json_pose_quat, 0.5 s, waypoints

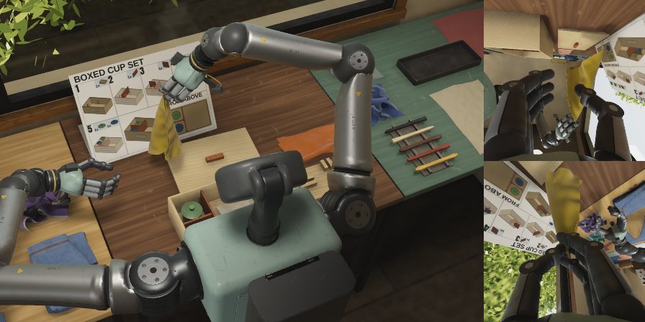R 590 10 373, 31 43 -85, -79 62 2, 0, tips 0 -6 145, 23 -3 145, 0 10 150, -23 -3 145. L 533 215 178, 0 -95 -31, 100 0 1, 32, tips 0 26 145, 23 -24 147, 0 -24 147, -23 -24 147. Base. Camera -525 382 1554, 55 -30 -78, -42 -91 5
{"right": {"position": [0.590, 0.010, 0.373], "rotation": [0.245, -0.418, 0.865, 0.130], "gripper": 0.000, "thumb": [0.000, -0.006, 0.145], "index": [0.023, -0.003, 0.145], "middle": [0.000, 0.010, 0.150], "ring": [-0.023, -0.003, 0.145]}, "left": {"position": [0.533, 0.215, 0.178], "rotation": [0.417, 0.575, 0.570, -0.413], "gripper": 0.032, "thumb": [0.000, 0.026, 0.145], "index": [0.023, -0.024, 0.147], "middle": [0.000, -0.024, 0.147], "ring": [-0.023, -0.024, 0.147]}, "base": [0.000, 0.000, 0.000]}

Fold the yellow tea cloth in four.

{"right": {"thumb": [0.000, 0.002, 0.142], "middle": [0.000, -0.003, 0.145]}}
